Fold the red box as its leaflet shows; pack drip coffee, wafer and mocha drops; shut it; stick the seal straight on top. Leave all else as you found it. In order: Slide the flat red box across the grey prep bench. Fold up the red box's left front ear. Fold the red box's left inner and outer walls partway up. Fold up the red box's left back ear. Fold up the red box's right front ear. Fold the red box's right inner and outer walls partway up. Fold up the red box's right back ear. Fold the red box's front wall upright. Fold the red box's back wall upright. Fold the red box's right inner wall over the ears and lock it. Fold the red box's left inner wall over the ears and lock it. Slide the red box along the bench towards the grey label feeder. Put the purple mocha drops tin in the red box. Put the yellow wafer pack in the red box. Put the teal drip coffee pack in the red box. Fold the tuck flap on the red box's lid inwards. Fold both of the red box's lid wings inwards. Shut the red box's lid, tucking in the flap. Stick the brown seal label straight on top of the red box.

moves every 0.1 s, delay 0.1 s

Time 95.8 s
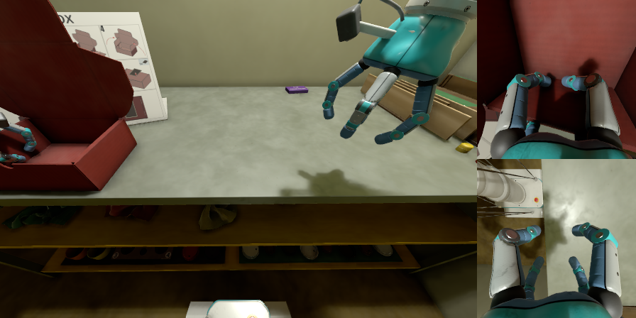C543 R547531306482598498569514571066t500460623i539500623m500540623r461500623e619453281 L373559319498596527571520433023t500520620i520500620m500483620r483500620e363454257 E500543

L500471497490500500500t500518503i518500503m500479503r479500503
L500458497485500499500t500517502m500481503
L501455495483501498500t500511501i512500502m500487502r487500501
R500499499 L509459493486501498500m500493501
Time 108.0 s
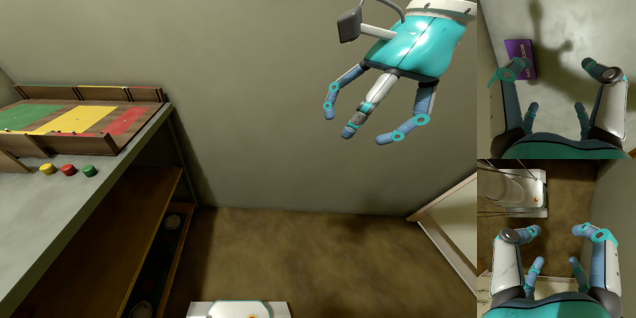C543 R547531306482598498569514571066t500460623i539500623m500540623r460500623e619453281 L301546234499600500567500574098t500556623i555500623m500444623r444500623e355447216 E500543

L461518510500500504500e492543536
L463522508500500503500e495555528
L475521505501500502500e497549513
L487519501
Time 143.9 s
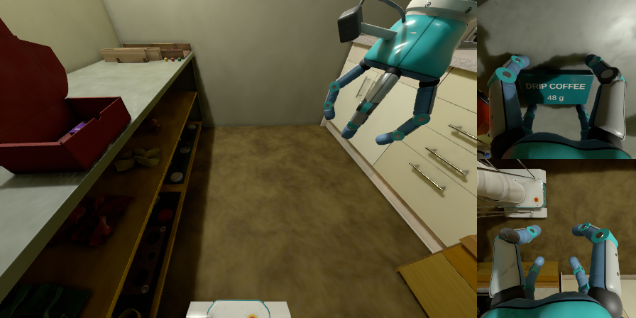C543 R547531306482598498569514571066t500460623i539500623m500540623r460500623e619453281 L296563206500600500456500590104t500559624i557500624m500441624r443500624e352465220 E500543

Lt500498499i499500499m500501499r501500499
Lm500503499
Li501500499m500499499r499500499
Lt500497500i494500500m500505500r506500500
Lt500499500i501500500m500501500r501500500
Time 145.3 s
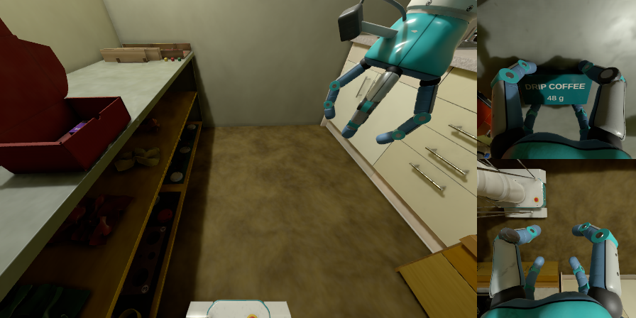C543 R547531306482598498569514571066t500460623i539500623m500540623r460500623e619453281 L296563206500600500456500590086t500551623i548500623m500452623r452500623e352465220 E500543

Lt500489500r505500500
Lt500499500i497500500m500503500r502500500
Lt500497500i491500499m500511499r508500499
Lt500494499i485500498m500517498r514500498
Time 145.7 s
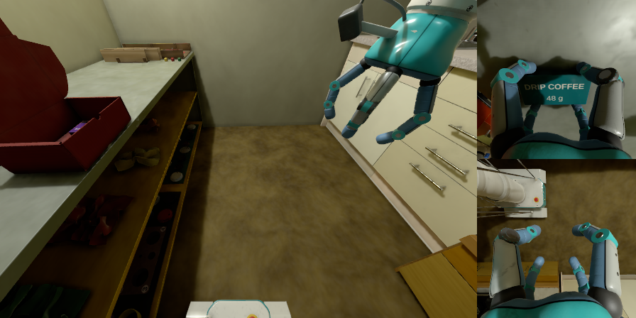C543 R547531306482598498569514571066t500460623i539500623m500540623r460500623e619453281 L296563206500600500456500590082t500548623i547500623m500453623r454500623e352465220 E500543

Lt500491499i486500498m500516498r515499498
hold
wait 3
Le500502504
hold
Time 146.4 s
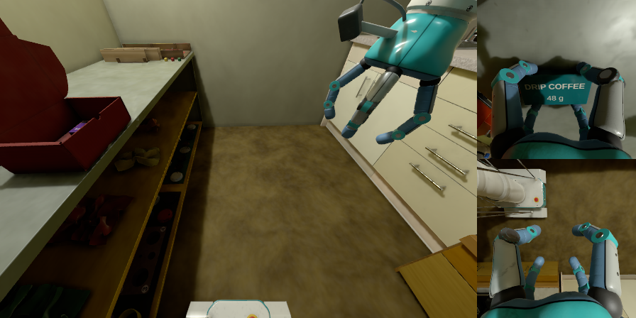C543 R547531306482598498569514571066t500460623i539500623m500540623r460500623e619453281 L296563206500600500456500590080t500547623i545500623m500454623r456500623e352466220 E500543

Le500503506
L501498499e501502508
L506486501500501500500e501482501
L513472502499502499500e504458488
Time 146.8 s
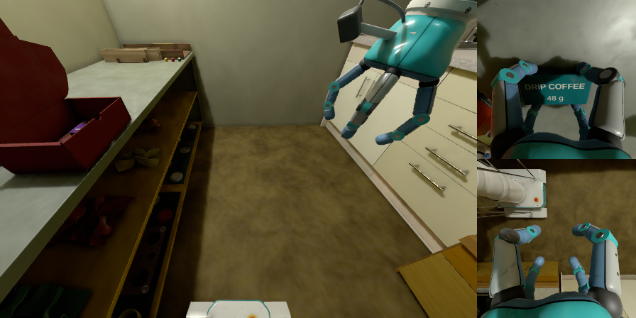C543 R547531306483598498569514571066t500460623i539500623m500540623r460500623e620453281 L298561206500600500457500590080t500547623i545500623m500454623r456500623e353463222 E500543

L524469505499508500500e508446475
L535478511500515500500e512450467
L541483516500519500500
L544481518499521501500
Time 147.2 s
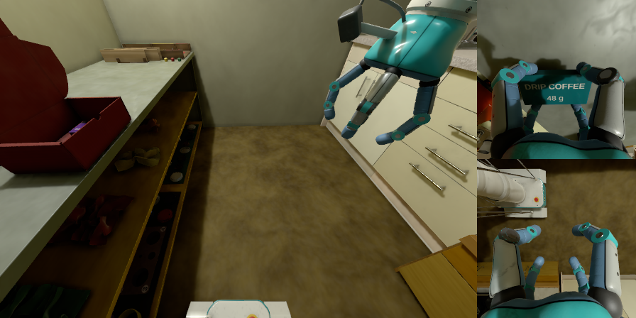C543 R547531306483598498569514571066t500460623i539500623m500540623r460500623e619453281 L311551211499600499474500597079t500547623i545500623m500454623r456500623e358442209 E500543

L547480520499522501500
L548479520499523501500
L548480520500524500500
L548481520500523500500
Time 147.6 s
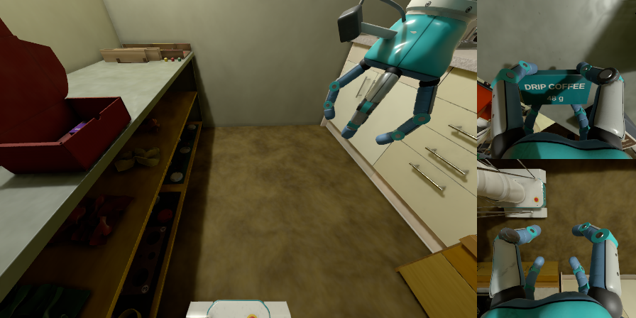C543 R547531306483598498569514571066t500460623i539500623m500540623r460500623e619453281 L331542220497600499508501600079t500547623i545500623m500454623r456500623e366427203 E500543

L548481520499523500500
L549480520499523500500i487499499m499514499r513499499
L547482521499522500500i487499499m499514499r513499499
L545484524499522501500i487499499m499514499r513499499e515482510
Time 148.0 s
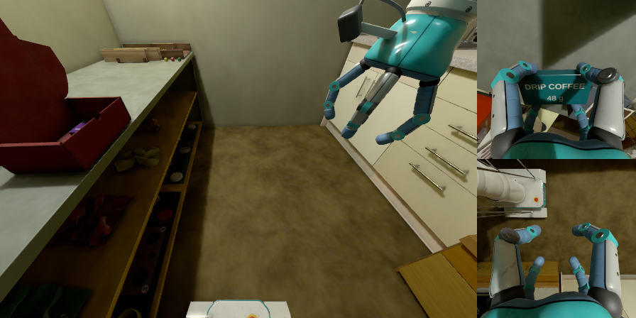C543 R547531306483598498569514571066t500460623i539500623m500540623r460500623e619453281 L352534229495600499541503591079t500547623i545500623m500454623r456500623e374415206 E500543

L542488529499522501500i487499499m499514498r513499498e510488512
L538492535499523500500i487499499m499514498r513498498e503495515
L535496539498523500500i487499499m499514498r513498498e495504515
L534497542498522500500i487499499m499514498r513498498
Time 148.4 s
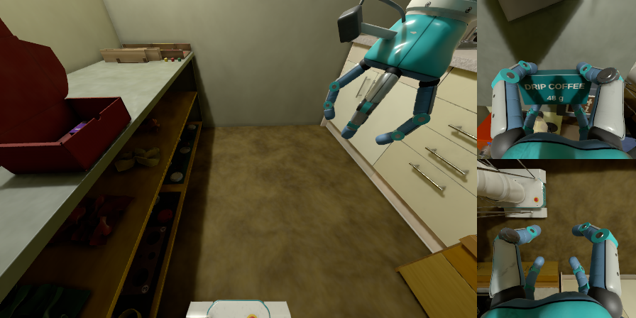C543 R547531306482598498569514571066t500460623i539500623m500540623r460500623e619453281 L369531244494600498569506572079t500547623i545500623m500454623r456500623e376413212 E500543

L534498543499522500500i487499499m499514498r513498498
L534498544499523501500i487499499m499514498r513498498
L533498543499522501500i487499498m499514498r513498498
L531498542499521500500i487499498m499514498r513498498
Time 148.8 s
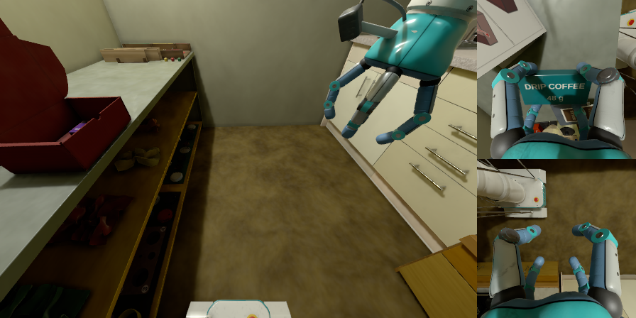C543 R547531306482598498569514571066t500460623i539500623m500540623r460500623e619453281 L383530263492600498589508545079t500547623i545500623m500454623r456500623e366425218 E500543

L530498540498521500500i487499498m498514498r513498498
L530498538498520501500i487499499m498514498r513498498e468589523
L529498538499519501500i487499499m498514498r513498498e484587535
Re500499500 L529498541499521501500i487499499m498514498r513498498e499572546
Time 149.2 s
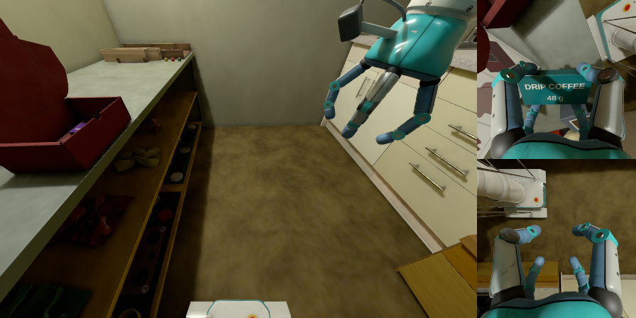C543 R547531306483598498569514571066t500460623i539500623m500540623r460500623e620453281 L396530280491600499598509517079t500547623i545500623m500454623r456500623e354460229 E500543

L528499543498522501500i487499499m498514498r513498498e511555552
L520500545498523501500i487499498m498514498r513498498
L510502548498522501500i487499498m498514498r513498498
L501504549497522501500i487499498m498514498r513498498
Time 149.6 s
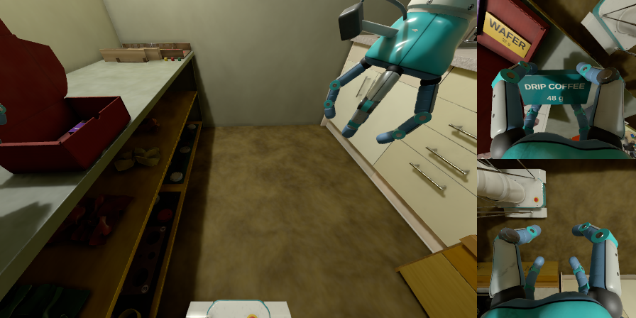C543 R547531306482598498569514571066t500460623i539500623m500540623r460500623e619453281 L404530300489599499598511483079t500547623i545500623m500454623r456500623e359478249 E500543

L495506551497522501500i487499499m498514498r513498498
L492506552498522500500i487498499m498514498r513498498
L491506552498522500500i487498499m498514498r513498498
L491506552498522501500i487498499m498514498r513498498
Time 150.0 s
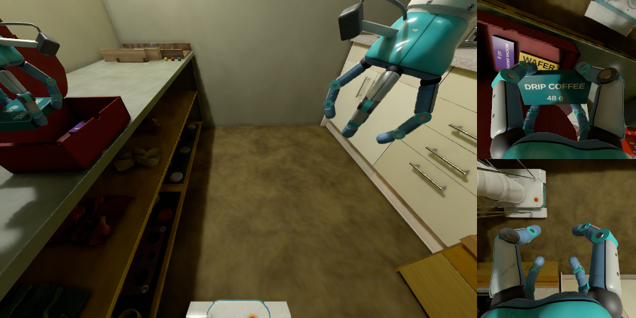C543 R547531306482598498569514571066t500460623i539500623m500540623r460500623e619453281 L401533323488599498587510452079t500547623i545500623m500454623r456500623e368482263 E500543

L492505549498522501500i487498499m498514498r513498498
L494503532499514501500i487498499m498514498r513498498
L497500511i487498499m498514498r513498498
L499498500501501500500i487498499m498514498r513498498
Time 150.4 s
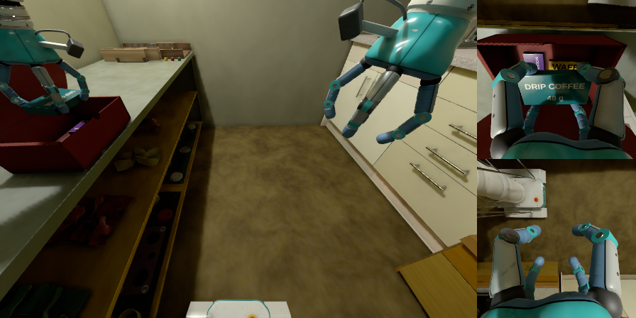C543 R547531306482598498569514571066t500460623i539500623m500540623r460500623e619453281 L399535337486599498575509435079t500547623i545500623m500454623r456500623e375483272 E500543

Li487498498m498514498r513498498
Li487498498m498514498r513498498
Li487498498m498514498r513498498
Li487498499m498514498r513498498e499491501
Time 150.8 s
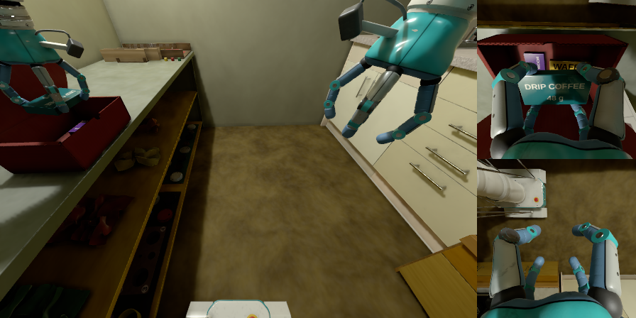C543 R547531306482598498569514571066t500460623i539500623m500540623r460500623e619453281 L399535337486599499575510434079t500547623i545500623m500454623r456500623e375483272 E500543

Li487498499m498514498r513498498e498481503
Li487498499m498514498r513498498e497477502
Li487498499m498514498r513498498e499476504
Li487498499m498514498r513498498e499475502
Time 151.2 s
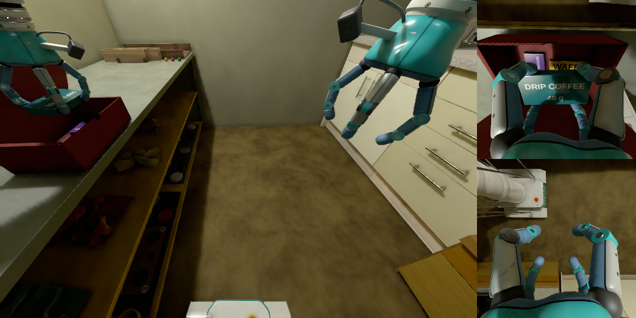C543 R547531306482598498569514571066t500460623i539500623m500540623r460500623e619453281 L399535337486599499575510434079t500547623i545500623m500454623r456500623e374474273 E500543

Li487498499m498515498r513498498e501476503
Li487498499m498515498r513498498e502478503
L499498499i487498499m498515498r514498498e503477504
Re500500500 Li487498498m498515498r514498498e505478504
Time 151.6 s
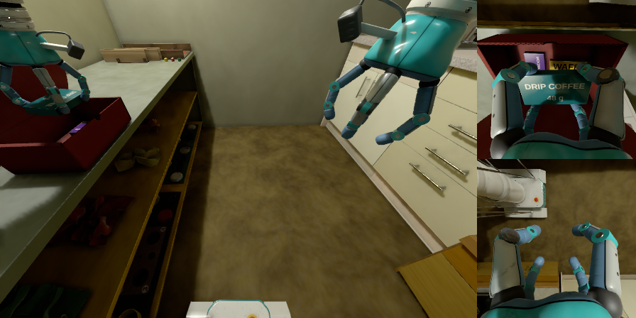C543 R547531306483598498569514571066t500460623i539500623m500540623r460500623e619453281 L399535337486599499575510434079t500547623i545500623m500455623r456500623e375464274 E500543

Li487498498m498515498r514498498e506478504
Li487498498m498515498r514498498e508480506
Li487498499m498515498r514498498e509480506
Li487498499m498515498r514498498e510480506
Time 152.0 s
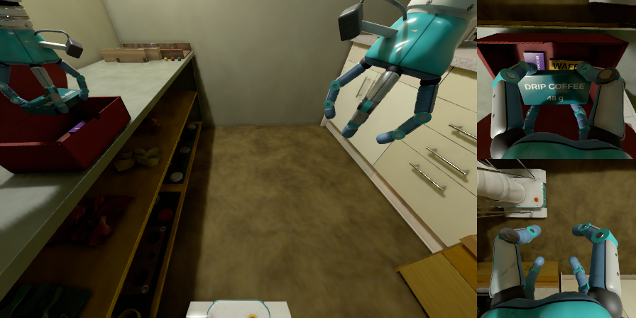C543 R547531306482598498569514571066t500460623i539500623m500540623r460500623e619452281 L399535337486599499575510434079t500547623i545500623m500455623r456500623e378454276 E500543

Lt500493500i487498499m498515498r514498498e510481505
Li487498499m498515498r514498498e512481506
Li487498499m498515498r514498498e514480506
Li487498499m498515498r514498498e515481506
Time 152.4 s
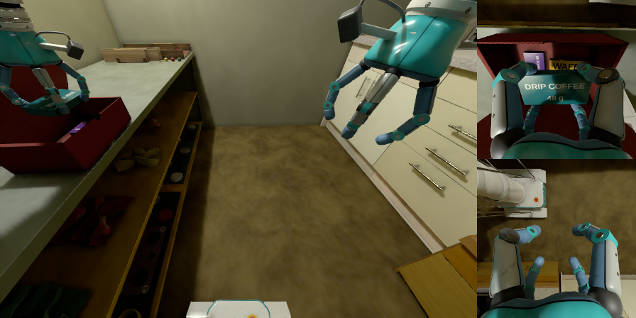C543 R547531306482598498569514571066t500460623i539500623m500540623r460500623e619453281 L399536337486599499575510434079t500548623i546500623m500455623r456500623e384446279 E500543

L500498499i487498499m498515498r514498498e513485505
Li487498498m498515498r514498498
Li487498498m498515498r514498498
Li487498498m498515498r514498498
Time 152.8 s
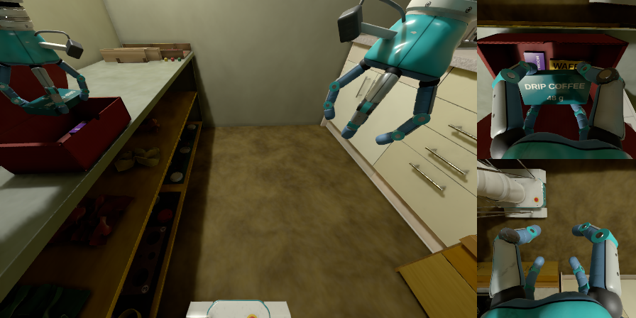C543 R547531306482598498569514571066t500460623i539500623m500540623r460500623e619453281 L399535337486599499575510434079t500548623i545500623m500455623r456500623e387442280 E500543

Li488498499m498515498r514498498
Li488498499m498515498r514498498
L495508499i488498499m498515498r514498498e495511500
L487525499500500498500i487498499m498515498r514498498e490524500
L484538499i487498499m498515498r514498498
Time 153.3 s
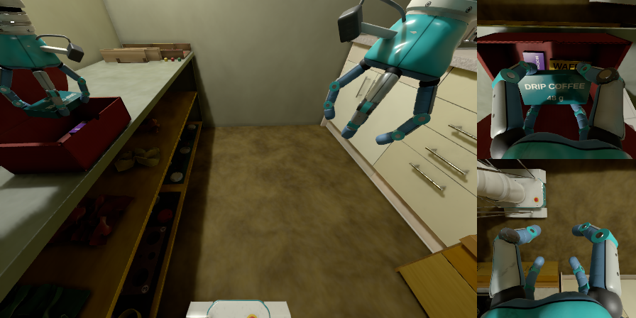C543 R547531306482598498569514571066t500460623i539500623m500540623r460500623e619453281 L396541337487599499575509434079t500548623i546500623m500455623r456500623e385447280 E500543

L487542499i487498499m498515498r514498498
L494535499i487498499m498515498r514498498
L497521499i487498499m498515498r514498498
L499511500i488498498m498515498r514498498
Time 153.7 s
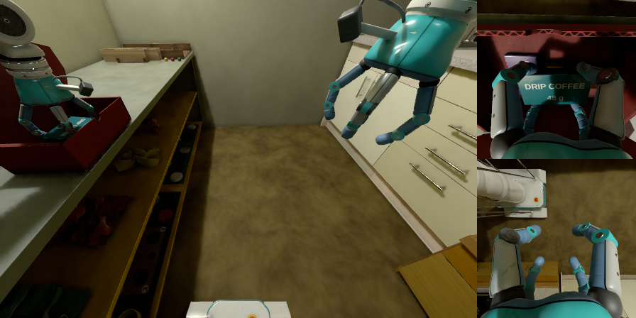C543 R547531306482598498569514571066t500460623i539500623m500540623r460500623e619453281 L393556337488599499575508434079t500548623i546500623m500455623r456500623e385457282 E500543

L499507499i488498498m498515498r514498498
L500505499i488498498m498515498r514498498
Li488498499m497515498r514498498
Li488498499m497514498r514498497
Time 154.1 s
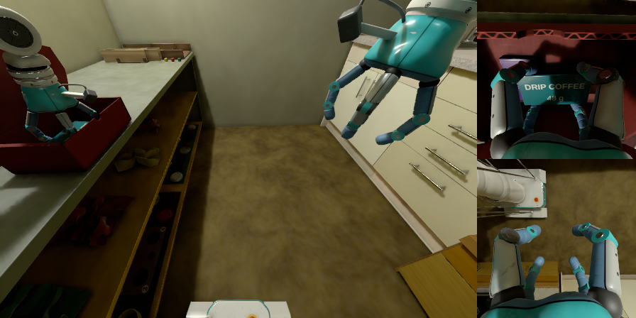C543 R547531306482598498569514571066t500460623i539500623m500540623r460500623e619453281 L393558337488599500575509434079t500548623i545500622m500455623r456500623e385459283 E500543

Li488498500m497514499r514498498
Li488498500m497514499r514498498
Li488498499m497514498r514498498
L500499499i488498499m497515498r514498498
Lt500496500i494499500m499508499r507499499
Lt500499500i499500500m500500501r500500501
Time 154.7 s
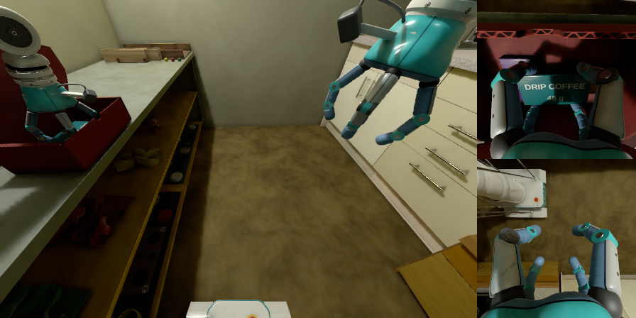C543 R547531306482598498569514571066t500460623i539500623m500540623r460500623e619453281 L393558337488599499575508434080t500548623i545500623m500454623r456500623e385459283 E500543

Lt500502500i501500500m500498500r498500500
Lt500503500i503500500m500497500r498500500
Lt500504500i504500500m500497500r497500500
Lt500508500i509500500m500493500r491500500
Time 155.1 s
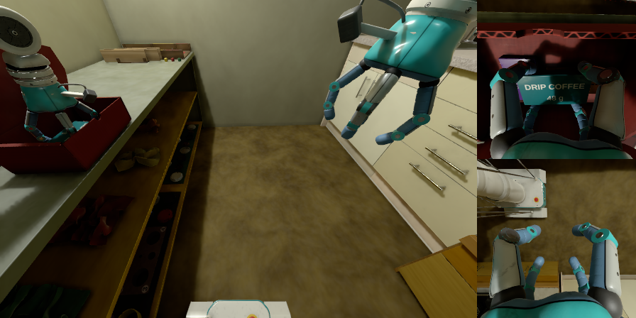C543 R547531306482598498569514571066t500460623i539500623m500540623r460500623e619453281 L393558337488599499575508434086t500551623i547500622m500451623r453500623e385459283 E500543

Lt500506500i510500501m500492500r490500500
Lt500503500i511500501m500495500r493500500
Li510500500r498500499
L500500499500500500500t500499500
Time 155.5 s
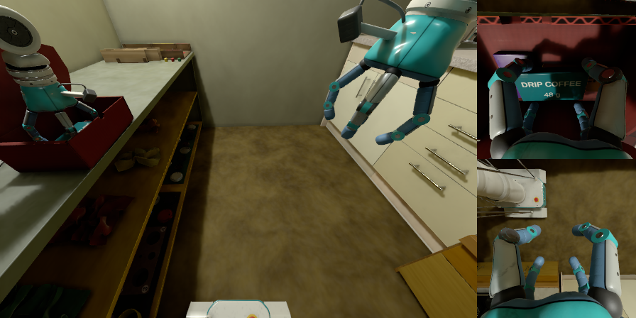C543 R547531306482598498569514571066t500460623i539500623m500540623r460500623e619453281 L393558337488599499575508434097t500556623i555500623m500445624r445500623e385458283 E500543

L500494499t500501500i508500499m500498500r498500500
L500482499
L500466499i501500500r498500500
L500453499i496500501
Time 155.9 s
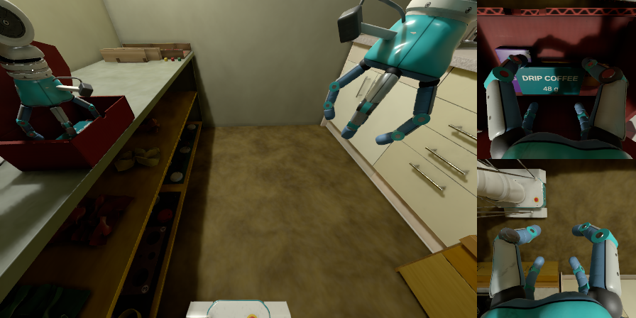C543 R547531306482598498569514571066t500460623i539500623m500540623r460500623e619453281 L393550337488599499575508434100t500556623i562500623m500443624r443500623e384454281 E500543

L508450497500500499500t500490500i490500501m500507500r508500500e495469488
L521457492500500497500t500488500i487500501m500511500r512500500e498472490
L532469486499500495500i488500500r512500500e499479492
L538482481499501494500i489500500m500511500r512500500e499486494
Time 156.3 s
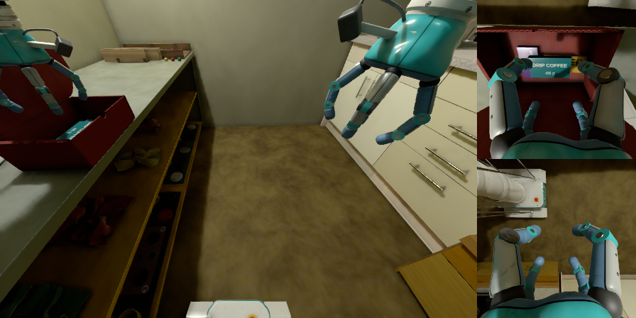C543 R547531306482598498569514571066t500460623i539500623m500540623r460500623e619453281 L401533334492600499575505434081t500546623i550500624m500452624r453500623e382442276 E500543

L541492479500501494500t500498500i490500500m500504500r505500500e501490497
L541497478500501495500t500497500i495500500m500504500r505500500
L541499477500501495500t500495500i495500500m500504500
L541499477500501494500t500500499i493500499m500509499r507500499
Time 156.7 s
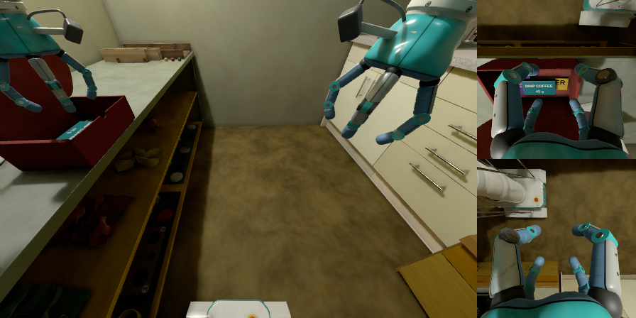C543 R547531306482598498569514571066t500460623i539500623m500540623r460500623e619453281 L419531325500600499574499433072t500543623i542500623m500457624r459500623e383438275 E500543

L541499477500501494500t500498500i498500500m500503500r501500500
L541499477500501494500t500496499i496500499m500504499r504500499e509495505
L541499477500501494500t500497500i501500500m500499500r498500500e511496507
L540499477499501494500e512496508
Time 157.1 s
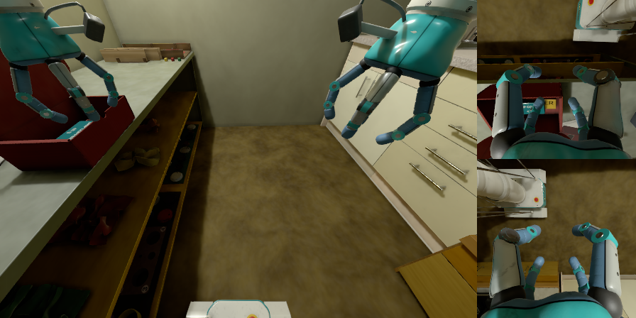C543 R547531306482598498569514571066t500460623i539500623m500540623r460500623e619453281 L437531315509600499573493432063t500539623i538500623m500462623r463500623e386436277 E500543

L540499477499501494500m500498500
L540499477500501494500
L532498482500501496500i501500500
L515498491500501498500
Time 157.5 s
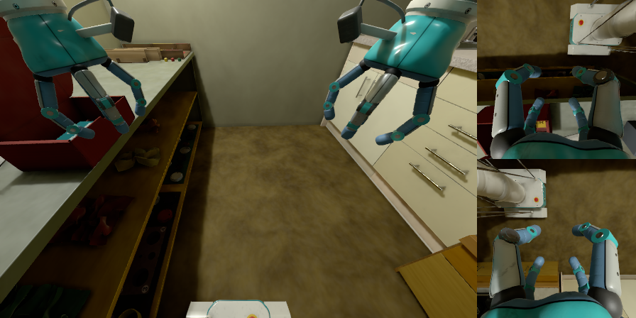C543 R547531306482598498569514571066t500460623i539500623m500540623r460500623e619453281 L454531306516599498571487431065t500539623i539500623m500460623r461500623e392435281 E500543

hold
hold
hold
B502500500
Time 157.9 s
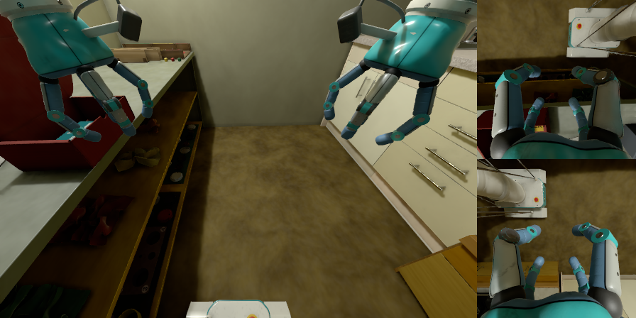C543 R547531306482598498569514571066t500460623i539500623m500540623r460500623e619453281 L454531306517598498570487430066t500539623i539500623m500460623r460500623e392435281 E500543

B508500499
B516500498
B524500498
B532500499
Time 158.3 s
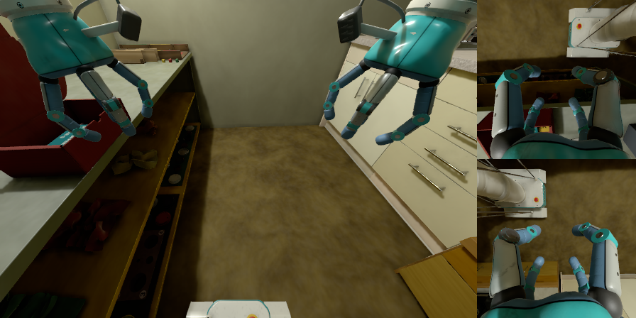C543 R547531306482598498569514571066t500460623i539500623m500540623r460500623e619453281 L454531306517598498570487430066t500539623i539500623m500460623r460500623e392435281 E500543

B540500500
B547499499
B554499497
B559499498
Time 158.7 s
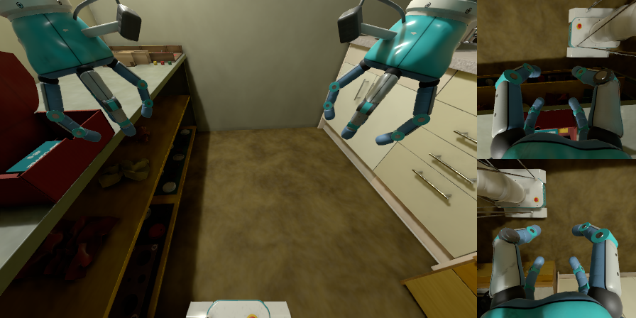C543 R547531306483598498569514571066t500460623i539500623m500540623r460500623e619453281 L454531306517598499570487430066t500539623i539500623m500460623r460500623e392435281 E500543

B563499498
B567499498
B569499499
B570499499
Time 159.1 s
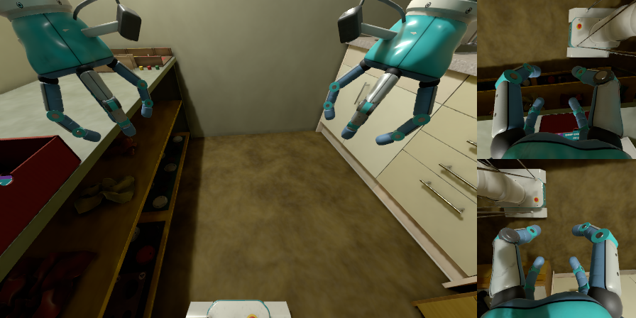C543 R547531306482598498569514571066t500460623i539500623m500540623r460500623e619453281 L454531306517598498570487430066t500539623i539500623m500460623r460500623e392435281 E500543

B570499498
B569499499
B567499500
B564499500
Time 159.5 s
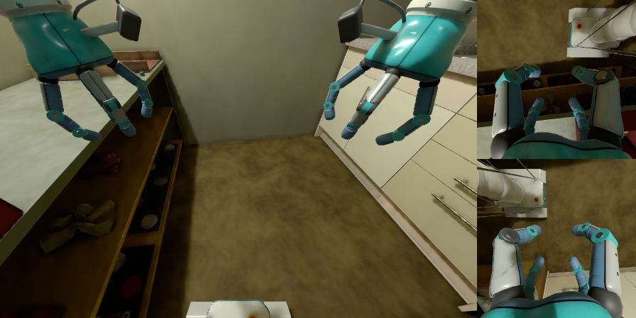C543 R547531306482598498569514571066t500460623i539500623m500540623r460500623e619453281 L454531306517598498570486430066t500539623i539500623m500460623r460500623e392435281 E500543

B560499500
B555499501
B549499502
B542499504
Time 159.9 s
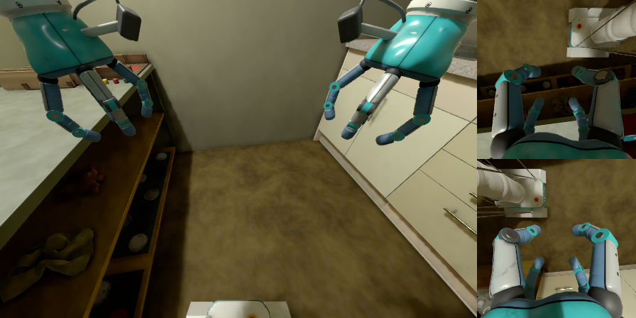C543 R547531306483598498569514571066t500460623i539500623m500540623r460500623e619453281 L454531305517598498570486430066t500539623i539500623m500460623r460500623e392435281 E500543

B534499505
B526499506
B518499507
B510499508
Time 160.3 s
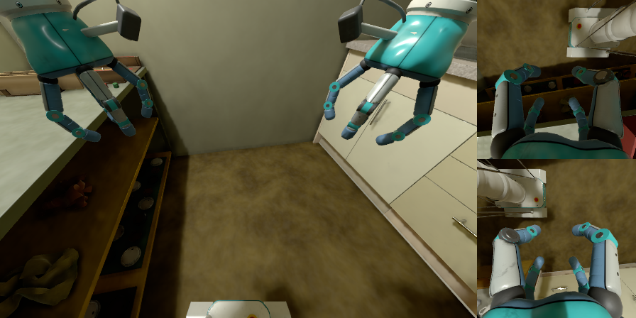C543 R547531306482598498569514571066t500460623i539500623m500540623r460500623e619453281 L454531305517598498570486430066t500539623i539500623m500460623r460500623e392435281 E500543

B503499509
B500499510
B499500512
B500500517
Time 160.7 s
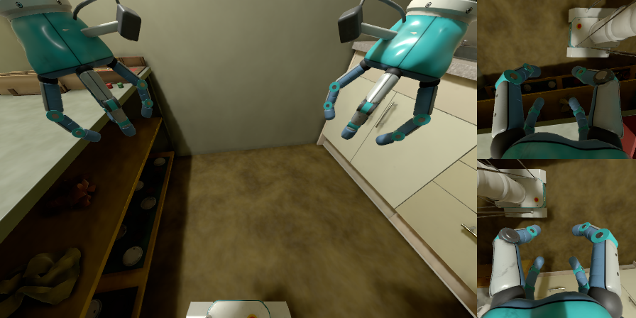C543 R547531306482598498569514571066t500460623i539500623m500540623r460500623e619453281 L454531306517598498570487430066t500539623i539500623m500460623r460500623e392435281 E500543

B500501524
B499501530
L499499498 B499503535
B500504540
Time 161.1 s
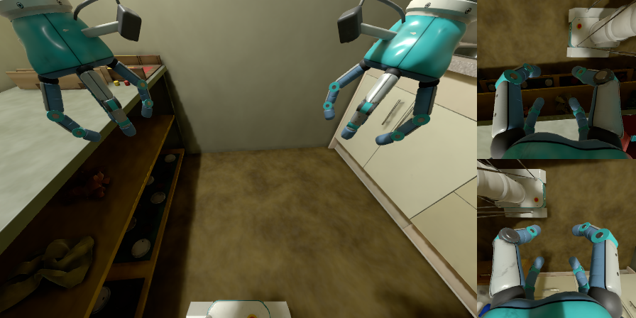C543 R547531306482598498569514571066t500460623i539500623m500540623r460500623e619453281 L454531306517598498570487430066t500539623i539500623m500460623r460500623e392435281 E500543

R499499500 B501505546
B501506552
B500508556
R500499500 B500510559
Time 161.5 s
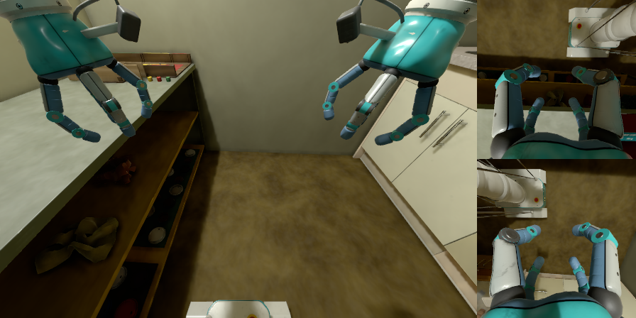C543 R547531306482598498569514571066t500460623i539500623m500540623r460500623e619453281 L454531306517598498570487430066t500539623i539500623m500460623r460500623e392436281 E500543

B500512563
L499499500 B501514567
B501516570
B501518571
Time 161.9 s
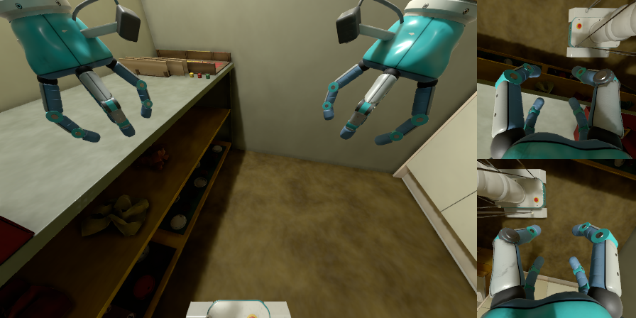C543 R547531306482598498569514571066t500460623i539500623m500540623r460500623e619453282 L454531305517598498570487430066t500539623i539500623m500460623r460500623e392435281 E500543

R500499500 L500499500 B501521573
B502523579
L499499500 B504526583
L499499500500499500500 B505528581
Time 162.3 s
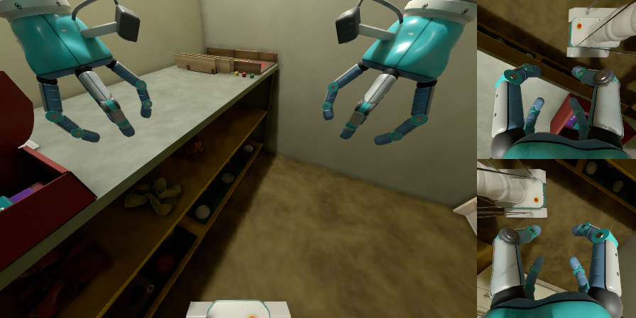C543 R547531306482598498569514571066t500460623i539500623m500540623r460500623e619453282 L454531306517599498570487430066t500539623i539500623m500460623r460500623e392435281 E500543

R499499500 B505531572
B505534563
B504536568
B504539568
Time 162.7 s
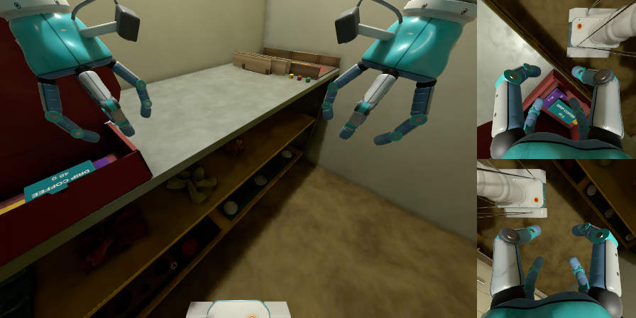C543 R547531306482598498569514571066t500460623i539500623m500540623r460500623e618453282 L454531305517599499571487431066t500539623i539500623m500460623r460500623e392435281 E500543

B503541567
L500499500 B503544563
B503547558
B502550557
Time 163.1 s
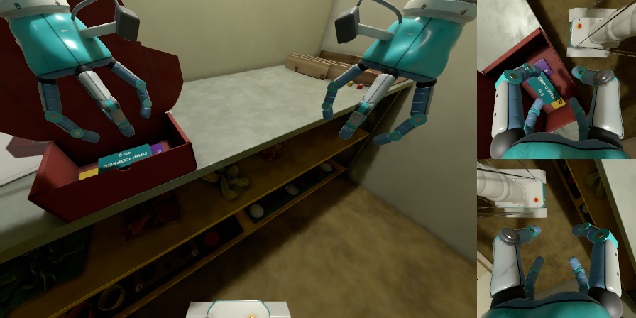C543 R547531306482598498569514571066t500460623i539500623m500540623r460500623e619453282 L454531306517599499571487431066t500539623i540500623m500460623r460500623e392435281 E500543

B502552555
B502555551
B501557547
B501560544
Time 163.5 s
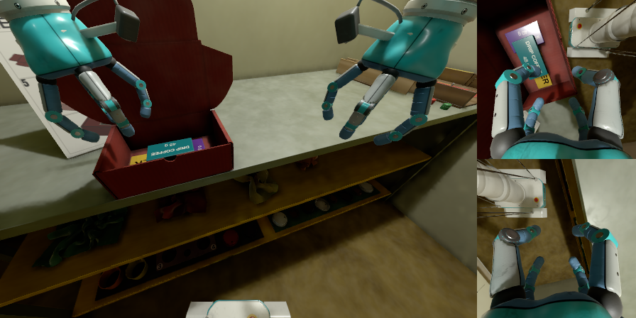C543 R547531306482598498569514571066t500460623i539500623m500540623r460500623e619453282 L454531306517599499571487431066t500539623i540500623m500460623r460500623e392435281 E500543

B500562540
B500564536
B500566531
L500499500500501500500 B499568526
